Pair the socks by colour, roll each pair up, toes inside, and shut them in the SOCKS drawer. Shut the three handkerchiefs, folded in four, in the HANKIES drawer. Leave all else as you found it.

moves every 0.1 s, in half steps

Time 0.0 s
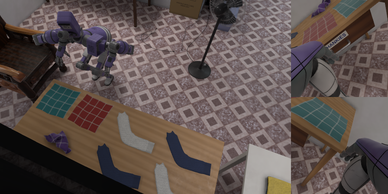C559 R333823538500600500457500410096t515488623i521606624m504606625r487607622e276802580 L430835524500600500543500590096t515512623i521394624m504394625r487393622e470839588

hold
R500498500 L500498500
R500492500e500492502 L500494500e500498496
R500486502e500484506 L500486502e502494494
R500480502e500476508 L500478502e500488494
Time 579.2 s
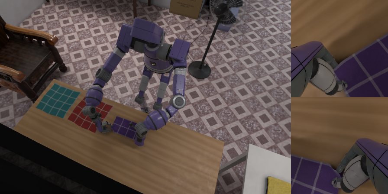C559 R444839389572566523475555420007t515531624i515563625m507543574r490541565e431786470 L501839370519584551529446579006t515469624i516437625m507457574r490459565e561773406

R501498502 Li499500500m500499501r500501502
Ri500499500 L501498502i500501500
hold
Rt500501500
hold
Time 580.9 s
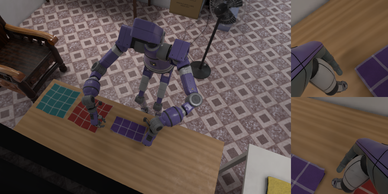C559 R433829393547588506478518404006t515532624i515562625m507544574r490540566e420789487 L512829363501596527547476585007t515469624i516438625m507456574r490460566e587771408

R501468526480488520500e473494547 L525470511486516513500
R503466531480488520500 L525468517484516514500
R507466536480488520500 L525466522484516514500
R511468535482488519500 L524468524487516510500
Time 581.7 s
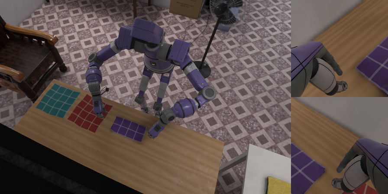C559 R435817405525596489491491401006t515532624i515562625m507544574r490540566e412786506 L520818370489599509564500577007t515469624i516438625m507456574r490460566e608766417

hold
R499500498
hold
hold
hold
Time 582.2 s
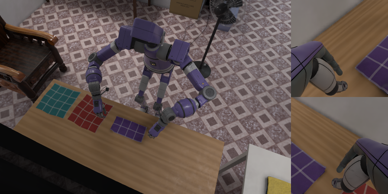C559 R435817405525596489491491401006t515532624i515562625m507544574r490540566e412786507 L520818370489599509565500576007t515469624i516438625m507456574r490460566e609766417

B497498500
B489492500
B478485501
B468478501
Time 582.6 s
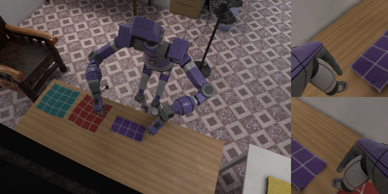C559 R434818412525596490491492401006t515532624i515562625m507544574r490540566e411786512 L519818377489599509565500576007t515469624i516438625m507456574r490460566e608766423

B460473501
B455469501
B455469501
B457471501
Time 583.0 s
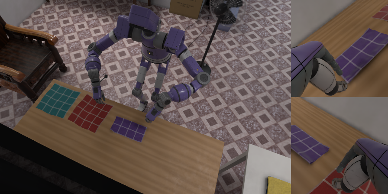C559 R430817435525596489492491401006t515532624i515562625m507544574r490540566e407786534 L515818401489599509564500576007t515469624i516438625m507456574r490460566e604766446

B462475501
B471480501
B482488501
hold
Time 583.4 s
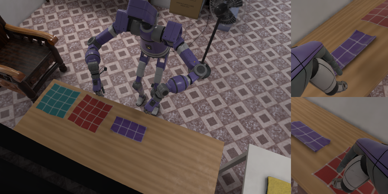C559 R428817449525596489492491401006t515532624i515562625m507544574r490540566e404786550 L513817415489599508564500577007t515469624i516438625m507456574r490460566e601766462

hold
hold
hold
hold
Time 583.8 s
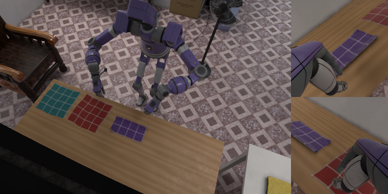C559 R428817448525596490492491401006t515532624i515562625m507544574r490540566e404786549 L513818414489599509564500577007t515469624i516438625m507456574r490460566e602766462

hold
hold
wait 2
Ri500501501
Rt500494502i500508502m499500506
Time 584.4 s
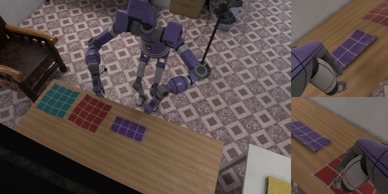C559 R428817448525596490492491401006t515532624i515562625m507544574r490540566e404786550 L513818414489599509564500577007t515469624i516438625m507456574r490460566e602766462

Rt500480503i500520503m498506525
Rt500467501i503531500m498530544
Rt500465497i506532497m496553542
Rt500475496i506523496m500549523
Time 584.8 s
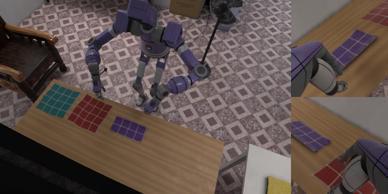C559 R428818448525596490492491401067t515500626i518594627m502572620r490540566e404786550 L513818414489599509564500577007t515469624i516438625m507456574r490460566e602766462

Ri506512497m503533505
Ri503504499m503515500
hold
hold
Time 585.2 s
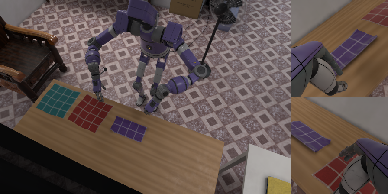C559 R428817448525596490492491401096t515488623i523606624m506606626r490540566e404786550 L513818414489599509564500577007t515469624i516438625m507456574r490460566e602766462

hold
R495502519497502503500t500503501i500497501m501497500
R488502542492506506500t500509502i500491502m500491500
R482508564486510508500t500511501i500489501m500489500
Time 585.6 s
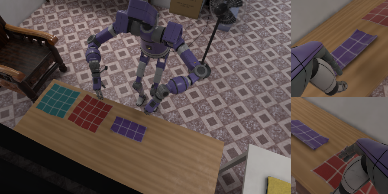C559 R426818454522596484489487402091t515494625i523599626m506600626r490540566e403786556 L513818414489599509564500577007t515469624i516438625m507456574r490460566e602766462

R479514577483514512500t500512501i500488500m500489500
R476524585480516515500t500510500i500491500m500488500
R475532583479516516500t500510500i500490500m500488500
R477538573477514517500t500510500i500489500m500488500
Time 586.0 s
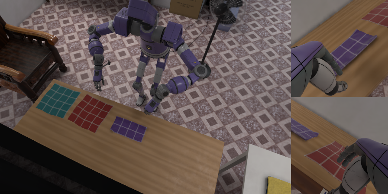C559 R420823471508594468480470407063t515507625i523585626m506584626r490540566e402780579 L513818414489599509564500577007t515469624i516438625m507456574r490460566e602766462

R478544560477514517500t500510500i500490500m500488500
R477550543477516517500t500509500i500489500m500488500
R474556531477518517500t500509500i500488500m500489500
R474570525477520517500t500509500i500494500m500494500
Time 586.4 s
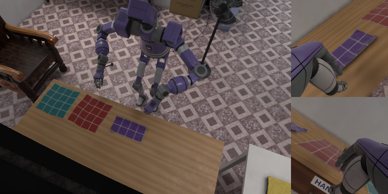C559 R415834479492587451475451417037t515519625i523571626m506570626r490540566e415790596 L513818414489599509564500577007t515469624i516438625m507456574r490460566e602766462

R477584521477520517500t500502500m500499500
R481588517480518513500t501504499i500495499m500496499r500500499
R488584512481514512500i500497500m500499500r500501500
R495572509485512511500t500504499i500498499m500499499r500501500
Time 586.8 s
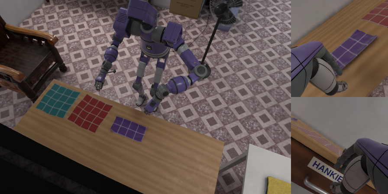C559 R411852482478577440471436429028t515524624i523567626m506567625r490541566e446810598 L513818414489599509564500577007t515469624i516438625m507456574r490460566e602766462

R498552505490510507500t500507499i500497499m500497499r500500499
R498528501t500499500i501500500m501500500r500499500
Rt500502500i500498500m500499500
Rt500499501i500502501m500502501r500500501
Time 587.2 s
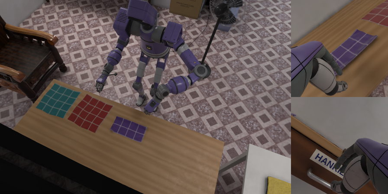C559 R410857483474574438470433432025t515526624i524566625m506566625r490540566e458815593 L513818414489599509564500577007t515469624i516438625m507456574r490460566e602766462

hold
Ri500502500
hold
R502500499
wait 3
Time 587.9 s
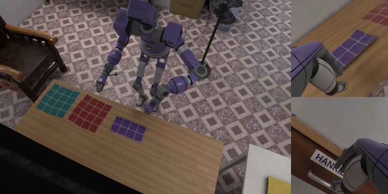C559 R410857482474574439470433432027t515526625i524568625m506567625r490540566e458816593 L513818414489599509564500577007t515469624i516438625m507456574r490460566e602766462

R499508494
R495518485
R491528475
R491536469501500502500
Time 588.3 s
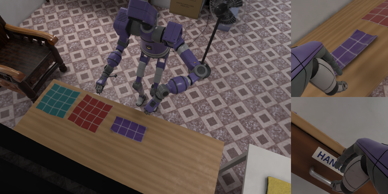C559 R409861479474574438470433432027t515526625i524568625m506567625r490540566e458817589 L513818414489599509564500577007t515469624i516438625m507456574r490460566e602766462

R491538469
R491538469
R491530475
R495520483
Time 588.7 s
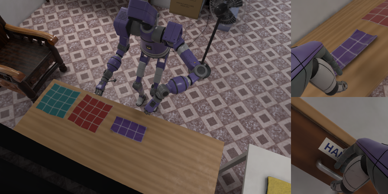C559 R407869473473574439471433432027t515526625i524568625m506567625r490540566e459821579 L513818414489599509564500577007t515469624i516438625m507456574r490460566e602766462

R498510490500500500500
hold
hold
hold
Rt500506500i500496500m500495500
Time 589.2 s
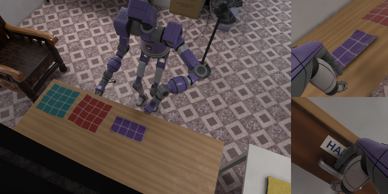C559 R407870472473574439471433432026t515526625i524568625m506567626r490540566e459821577 L513818414489599509564500577007t515469624i516438625m507456574r490460566e602766462

hold
Rt500505500i500496500m500494500
Rt500505500i500496500m500494500
Rt500505500i500496500m500494500
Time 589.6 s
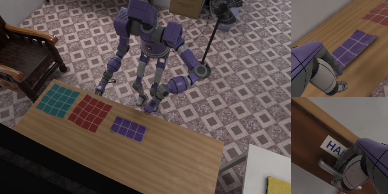C559 R407870472473574439471433432012t515533625i524562625m506559626r490540566e459821577 L513818414489599509564500577007t515469624i516438625m507456574r490460566e602766462

Rt500505500i500495500m500494500
Rt500501500i500495500m500494500
Ri500495500m500499499
Rt500500499i500495500
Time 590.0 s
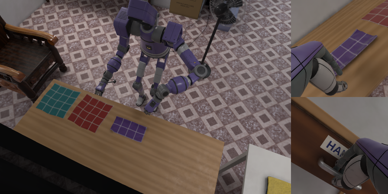C559 R407870472473574439471433432008t515534625i524557626m507557626r490540566e459821577 L513818414489599509564500577007t515469624i516438625m507456574r490460566e602766462

hold
Rt501512496i499496498m499492497r500500499
Rt502523492i498492496m499487495r500500497
Rt503530488i497487494m499484493
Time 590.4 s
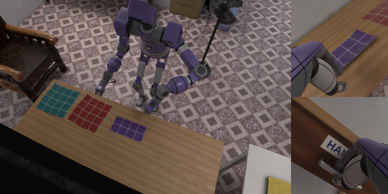C559 R407870471473574439471433431003t515537624i524555625m506556626r490540564e459821576 L513818414489599509564500577007t515469624i516438625m507456574r490460566e602766462

Rt503527488m499484492r500500497
Rr500500497
Rr500500497
Rt503524489m496488493r500500497
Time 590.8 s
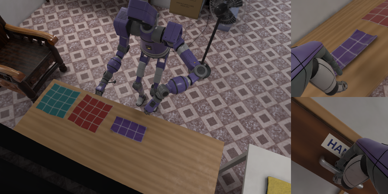C559 R407871472474575439471434431000t515540623i524554625m508552625r490540560e459821576 L513818414489599509564500577007t515469624i516438625m507456574r490460566e602766462

hold
Rr500501497
R502490505
R504490514
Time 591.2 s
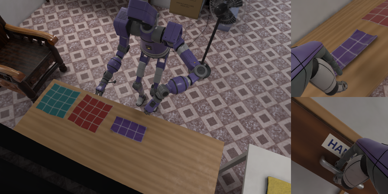C559 R408871472474575439471434431000t515540623i523553624m502551625r490541557e459821576 L513818414489599509564500577007t515469624i516438625m507456574r490460566e602766462

R508490523r500501499
R512490532
R515490539
R518490542r499501499
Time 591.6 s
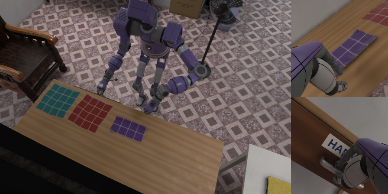C559 R410871479474575439471434431000t515540623i523553624m502551625r490542556e462820582 L513818414489599509564500577007t515469624i516438625m507456574r490460566e602766462

R520490546
R520490546
R520490546
R520490546
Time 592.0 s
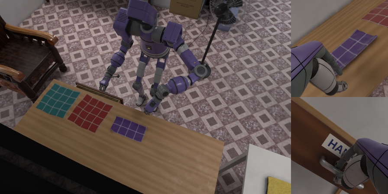C559 R414871489474575439471434431000t515540623i523553624m502551625r489543556e467818589 L513818414489599509564500577007t515469624i516438625m507456574r490460566e602766462

R521490548
R521490548
R522490545
R523490547
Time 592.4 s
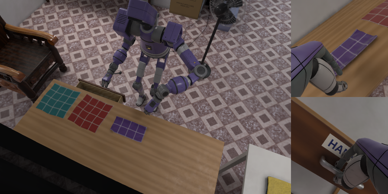C559 R418871499474575439471434431000t514540623i523553624m502551625r489543556e472815596 L513818414489599509564500577007t515469624i516438625m507456574r490460566e602766462

R523490547
R522490545
R522492545
R523492547
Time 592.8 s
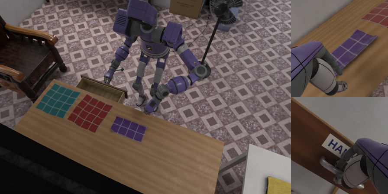C559 R422871508474575439471433431000t514540623i523553624m502551625r489543556e477811602 L513818414489599509564500577007t515469624i516438625m507456574r490460566e602766462

R523492547496500502500
R523492547
R522492545
R521492539
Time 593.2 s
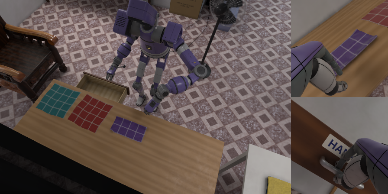C559 R426871518473574438471433432000t514540623i523553624m502551625r489543556e482807607 L513818414489599509564500577007t515469624i516438625m507456574r490460566e602766462

R519492533498498501500
R514494527
R512494517
hold
